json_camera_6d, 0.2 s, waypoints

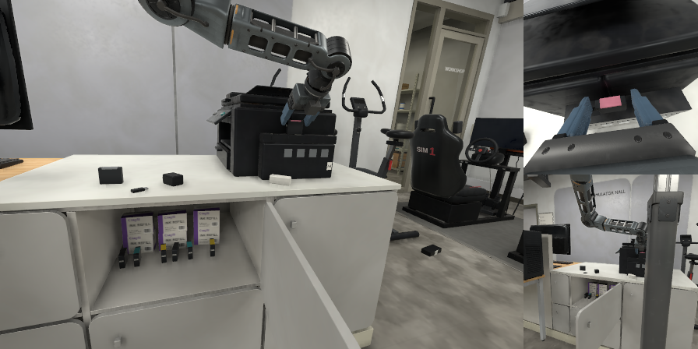R 106 -170 728, -27 43 86, 95 -2 31, 70. Camera 480, 5 -97 -24
{"arm": {"position": [0.106, -0.170, 0.728], "rotation": [-0.147, -0.901, 0.408, 0.952, -0.017, 0.305], "gripper": 0.070}}

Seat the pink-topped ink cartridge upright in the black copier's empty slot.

{"arm": {"position": [0.105, -0.170, 0.729], "rotation": [-0.147, -0.901, 0.409, 0.952, -0.016, 0.306], "gripper": 0.065}}
